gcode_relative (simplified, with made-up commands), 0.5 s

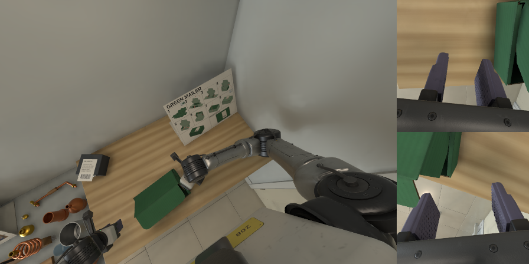R 260 -22 986, -4 16 -99, 44 -88 -16, 68. L 263 356 930, 20 -10 -97, -17 -98 6, 37. Base. Head -31 69. Camera 208 -29 1655, 31 -19 -93, -52 -85 0

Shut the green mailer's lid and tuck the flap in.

T1 G91 G1 X-7.2 Y70.3 Z31.6 A-3.8 B-2.5 C34.5 S67.9
T2 G91 G1 X65.1 Y53.6 Z-4.7 A18.5 B-17.9 C-27.1 S30.3
